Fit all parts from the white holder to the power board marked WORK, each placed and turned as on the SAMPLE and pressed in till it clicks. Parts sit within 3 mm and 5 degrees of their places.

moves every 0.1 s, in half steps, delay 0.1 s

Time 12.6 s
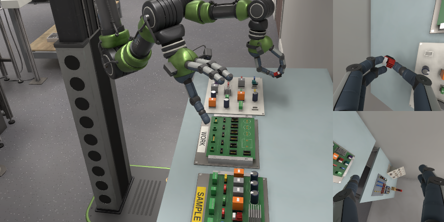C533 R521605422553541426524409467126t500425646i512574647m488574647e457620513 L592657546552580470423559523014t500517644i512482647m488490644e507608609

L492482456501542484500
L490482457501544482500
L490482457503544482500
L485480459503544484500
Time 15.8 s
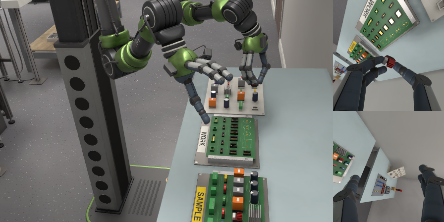C533 R521605422553541426524409467126t500425646i512574647m488574647e457620513 L564643509498591458586523546014t500517645i512483647m488490644e500604593

L489492502514524488500
hold
L498498502502504498500
hold
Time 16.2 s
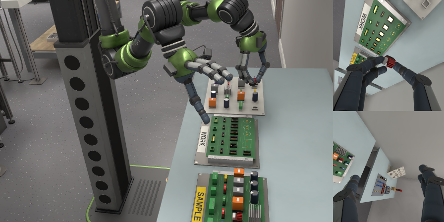C533 R521605422553541426524409467126t500425646i512574647m488574647e457620513 L563642509499594467594512532014t500517645i512483647m488490644e498604592

hold
B500500499
B501500489
B502501472
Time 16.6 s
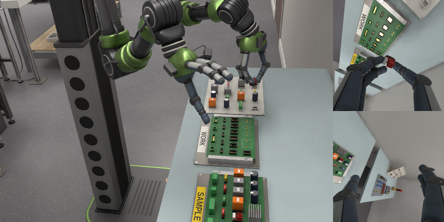C533 R521605422553541426524409467126t500425646i512574647m488574647e457620513 L563642509499595467594512532014t500517645i512483647m488490644e498604592

L498498502 B503501455
B503501445
B503500444
B503500453
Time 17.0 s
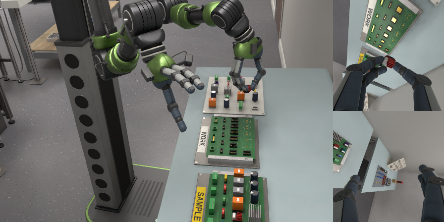C533 R503605414544541420520409464126t500425646i512574647m488574647e449620512 L554642495495594468597512521014t500517645i512483647m488490644e500604585

B502500469
hold
hold
hold
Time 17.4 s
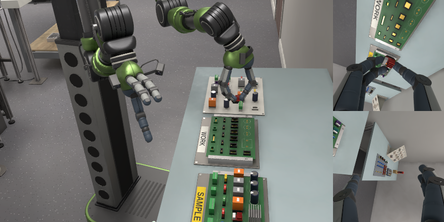C533 R486605408537541416516409462126t500425646i512574647m488574647e443620511 L545642484492595469599512511014t500517645i512483647m488490644e500604579

hold
hold
hold
hold
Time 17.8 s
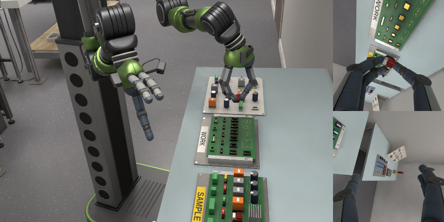C533 R487605408537541416516409462126t500425646i512574647m488574647e443620511 L545642485492594468599512511014t500517645i512483647m488490644e500604579

hold
hold
hold
hold
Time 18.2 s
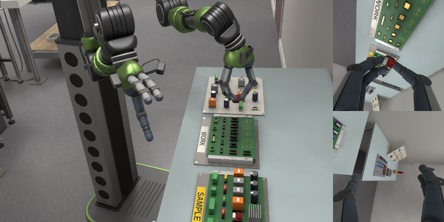C533 R487605408537541416516409462126t500425646i512574647m488574647e443620511 L545642484492595468599512511014t500517645i512483647m488490644e500604579

hold
hold
R499502504 L500504502
R499514504e500518498 L499516504e500516498
R499532504e500536498 L499532504e500534498
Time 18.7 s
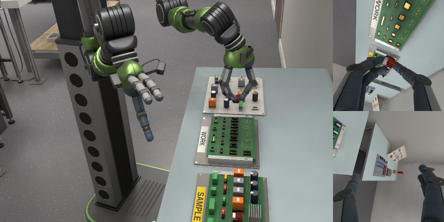C533 R487606408537541416516409462126t500425646i512574647m488574647e443620511 L545643484492594468599512511014t500517645i512483647m488490644e500604579

R499550504e500550500 L499550504e500550498
R500562502e497554506 L500562502e500552500
R498560502e497552506 L500560502e500552500
R497554504e500552502 L497554504e500550500
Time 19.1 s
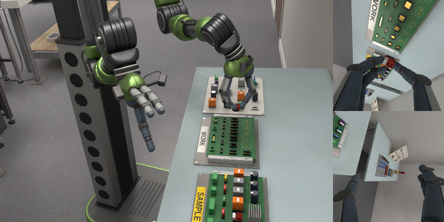C533 R487615408537541416516409462126t500425646i512574647m488574647e442627511 L545652484492594468599512511014t500517645i512483647m488490644e500611579

R497548504e500552500 L497548504e500550498
R499546504e503550496 L497546504e500550498
R499548504e500550498 L499548504e500550498
R499548504e500550498 L500548502e500550498
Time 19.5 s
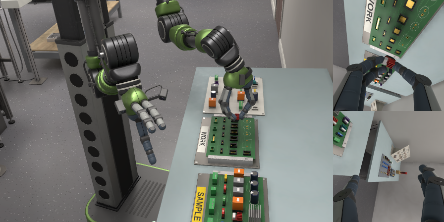C533 R487625408537541416516409462126t500425646i512574647m488574647e442638512 L545662485492594468599512511014t500517645i512483647m488490644e500622579

R499544504e503550496 L500546502e503550496
R498532502e504546489 L500534502e503546496
R498516502
hold
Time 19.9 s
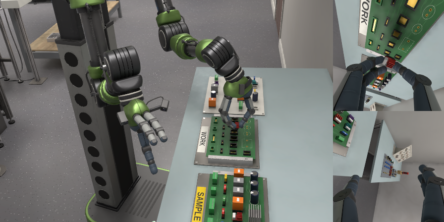C533 R487631408537541416516409462126t500425646i512574647m488574647e442644511 L545669485492595468599512511014t500517645i512483647m488490644e500629579

hold
L497500504
hold
hold
L500498502
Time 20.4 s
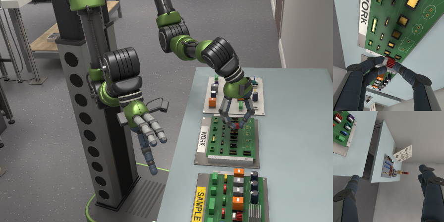C533 R486632408537541416516409462126t500425646i512574647m488574647e443646511 L545669485492594468599512511014t500517645i512483647m488490644e500630579

L500500502
L497522504
R499498504 L497548504
L497562504
L497556504
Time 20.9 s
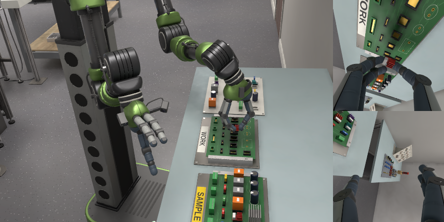C533 R487632408537541416516409462126t500425646i512574647m488574647e443646511 L545672485492595468599512511014t500517645i512483647m488490644e500630579

L497540504
L497526504
hold
hold
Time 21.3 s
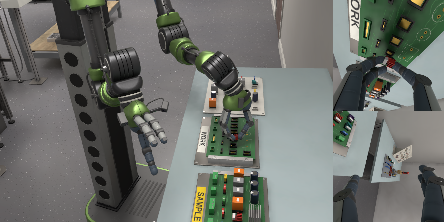C533 R487632408537541416516409462126t500425646i512574647m488574647e443646511 L545680485492595468599512511014t500517645i512483647m488490644e499631580

hold
hold
L498504502502498502500t500489496i500514495m500504498
L496510501502496502500t500484494i500518493m500508497
L496510501502496502500
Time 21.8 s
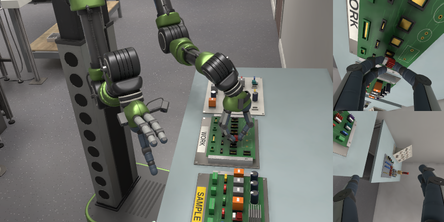C533 R487632408537541416516409462126t500425646i512574647m488574647e443646511 L545681485492595468599512512013t500517645i512483647m488491644e499631580

L497508504t500485494i500520492m500505498
L497506504
L499508504t500488495i500518493m500501500
L500510502
